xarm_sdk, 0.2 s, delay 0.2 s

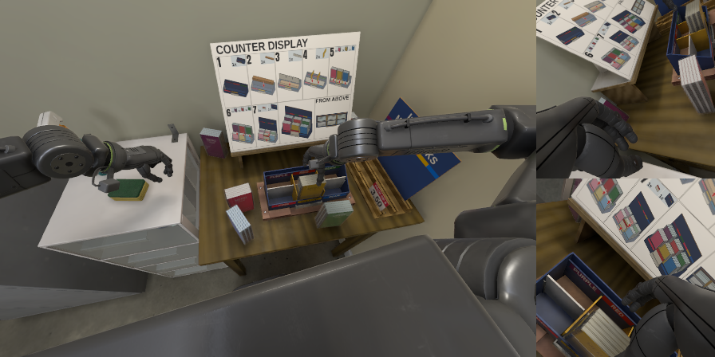R 386 -225 148, -15 4 -99, 99 1 -15, 67, tips 13 -1 104, 20 79 105, 5 80 105, -8 34 55, -18 33 49. L 461 179 179, 0 0 -100, -64 77 0, 13, tips 13 -27 105, 20 -52 106, 5 -52 105, -8 -34 55, -18 -32 50. Base. Head -15 57. Camera 120 -19 592, 53 -14 -84, -26 -97 0
right.set_servo_cartesian([385.9, -224.7, 147.7, -171.1, -2.3, 89.9])
right.set_gripper_position(709)
right.move_thumb(13.0, -0.6, 104.3)
right.move_index(20.0, 78.9, 105.3)
right.move_middle(5.3, 79.5, 105.3)
right.move_ring(-8.4, 33.9, 55.3)
right.move_little(-18.1, 33.3, 48.8)
left.set_servo_cartesian([461.5, 179.1, 178.9, 179.9, -0.2, -140.2])
left.set_gripper_position(134)
left.move_thumb(12.6, -26.6, 104.9)
left.move_index(20.3, -52.2, 105.7)
left.move_middle(5.3, -51.8, 104.8)
left.move_ring(-8.1, -33.7, 55.2)
left.move_little(-18.0, -32.3, 49.9)
base.move(0.0, 0.0, 0.0)
head.move(-15.1, 56.9)

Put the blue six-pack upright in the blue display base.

right.set_servo_cartesian([394.1, -189.1, 170.6, -169.5, -6.2, 108.6])
right.set_gripper_position(708)
right.move_index(20.0, 79.0, 105.2)
right.move_middle(5.2, 79.0, 105.2)
right.move_ring(-8.4, 33.9, 55.6)
right.move_little(-18.1, 33.3, 49.8)
left.set_servo_cartesian([461.7, 179.2, 179.0, 179.9, -0.2, -140.3])
left.set_gripper_position(135)
left.move_thumb(12.7, -26.0, 104.8)
left.move_middle(4.4, -51.9, 104.8)
left.move_ring(-8.1, -33.7, 55.3)
left.move_little(-17.5, -32.5, 49.2)
base.move(0.0, 0.1, 0.0)
head.move(-15.0, 56.9)
